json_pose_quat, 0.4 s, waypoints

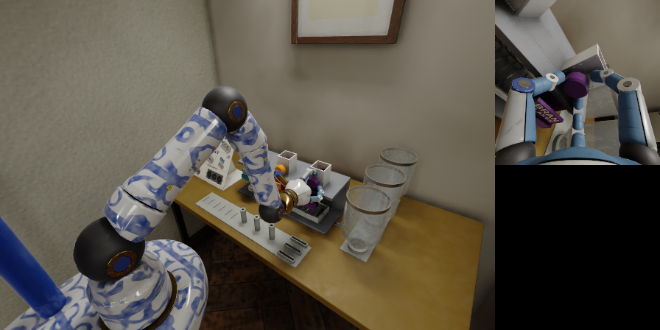R 671 -120 189, 98 -6 -20, 4 -87 49, 44, tips 0 -31 146, 27 15 147, -24 16 145. Base. Camera -14 -400 716, 65 55 -52, 60 -79 -8
{"arm": {"position": [0.671, -0.120, 0.189], "rotation": [0.184, 0.754, 0.176, 0.606], "gripper": 0.044, "thumb": [0.000, -0.031, 0.146], "index": [0.027, 0.015, 0.147], "middle": [-0.024, 0.016, 0.145]}, "base": [0.000, 0.000, 0.000]}

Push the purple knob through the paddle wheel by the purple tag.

{"arm": {"position": [0.645, -0.118, 0.192], "rotation": [0.183, 0.754, 0.175, 0.606], "gripper": 0.046, "index": [0.028, 0.015, 0.147], "middle": [-0.028, 0.015, 0.146]}}
